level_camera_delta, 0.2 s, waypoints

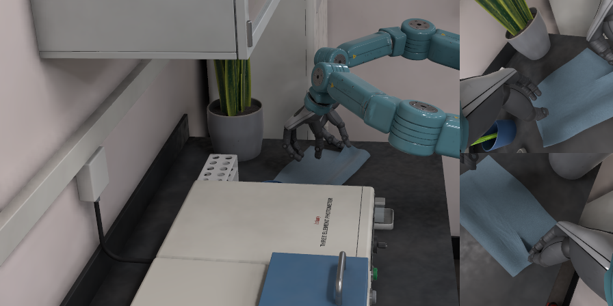R 250 846 1822, 55 74 -40, -70 66 26, 0, tips 14 40 125, 19 49 125, 4 48 126. L 142 792 1666, 18 98 -4, 87 -18 -46, 30, tips 15 -24 125, 21 -69 125, 4 -69 126. Camera 872, -2 42 91, 100 6 0

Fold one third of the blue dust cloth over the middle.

R500500500t501501498i502503500m500508499 L500500500500500500504t500502500i500498500m500497500
